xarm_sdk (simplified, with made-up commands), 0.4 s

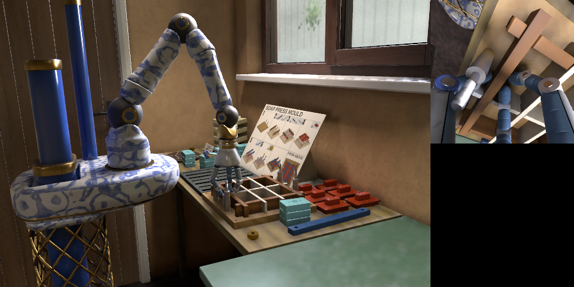R 361 -114 40, -5 -3 -100, 100 2 -5, 21, tips 0 -25 146, 14 10 145, -9 9 142. Base. Camera -78 -1224 468, 33 92 -21, 94 -35 -4
arm.set_servo_cartesian([360.7, -113.8, 40.2, -177.3, 1.9, 91.3])
arm.set_gripper_position(126)
arm.move_thumb(0.0, -25.4, 146.1)
arm.move_index(14.3, 10.3, 144.8)
arm.move_middle(-8.9, 9.1, 142.4)
base.move(0.0, 0.0, 0.0)

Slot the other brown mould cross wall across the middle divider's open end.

arm.set_servo_cartesian([360.1, -114.7, 46.6, -177.3, 1.9, 91.1])
arm.set_gripper_position(238)
arm.move_thumb(0.0, -26.4, 147.2)
arm.move_index(19.1, 11.2, 146.4)
arm.move_middle(-31.4, 14.6, 149.0)
base.move(-0.1, 0.1, 0.0)
